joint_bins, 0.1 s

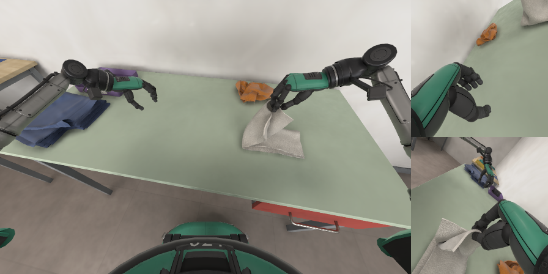R joints 38 52 -13 96 107 -86 -57, 483 -234 986, 6 32 -95, 16 93 33, 0, tips 15 37 124, 22 50 126, 8 50 125, -12 47 122, -27 49 109. L joints 53 56 -40 88 99 -58 -42, 578 235 929, 14 -21 -97, -56 79 -25, 47, tips 15 -16 124, 21 -78 126, 4 -78 125, -12 -79 121, -28 -80 109. Torso joints 244. Base. Head 0 46. Camera 133 0 1288, 60 0 -80, 0 -100 0

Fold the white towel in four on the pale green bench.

120 130 135 126 133 128 121 0 128 128 128 128 128 128 128 128 128 128 128 128 128 128 128 128 128 128 128 128 128 128 124 128 128 128 128 128 128 128 128 128 128 128 128 128 128 128 128 128 128 128 128 128
